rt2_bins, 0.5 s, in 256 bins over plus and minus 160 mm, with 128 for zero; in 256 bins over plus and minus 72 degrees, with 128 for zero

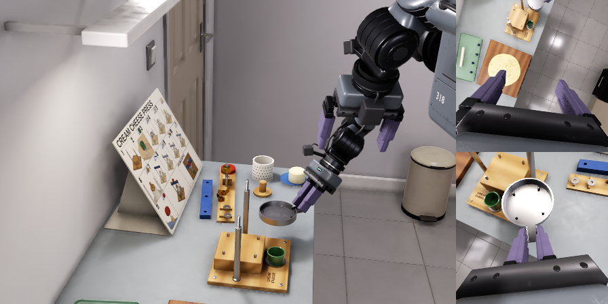R 312 -284 98, 60 16 -78, 27 -96 1, 19. L 379 172 504, 1 -35 -94, -99 9 -4, 94. Base. Camera 729 1018 907, -14 -89 -44, -99 15 3

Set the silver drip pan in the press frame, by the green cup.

0 169 198 132 128 129 95 230 128 128 128 128 128 128 0 128 128 128
